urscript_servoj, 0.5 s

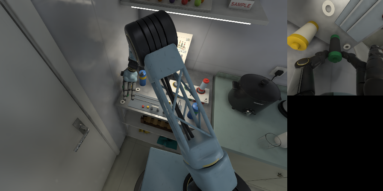R joints -48 48 -16 92 46 49 153, 594 520 902, -18 30 -94, -86 -52 0, 35, tips 0 -31 175, 30 111 169, 0 27 177, -30 115 165. Torso joints 532. Base. Camera 11 223 1674, 57 15 -81, 25 -97 0
servoj([-0.8374, 0.8397, -0.2860, 1.6072, 0.7983, 0.8521, 2.6620])
rq_move(197)
set_thumb([0.000, -0.031, 0.175])
set_index([0.030, 0.111, 0.169])
set_middle([0.000, 0.027, 0.177])
set_ring([-0.030, 0.115, 0.165])
set_torso([0.532])
set_base([0.000, 0.000, 0.0000])

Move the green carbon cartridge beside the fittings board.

servoj([-0.8397, 0.8295, -0.2894, 1.6105, 0.7934, 0.8581, 2.6670])
rq_move(222)
set_thumb([0.000, -0.012, 0.170])
set_index([0.030, 0.104, 0.172])
set_middle([0.000, 0.001, 0.168])
set_ring([-0.030, 0.099, 0.175])
set_base([0.000, 0.000, 0.0001])
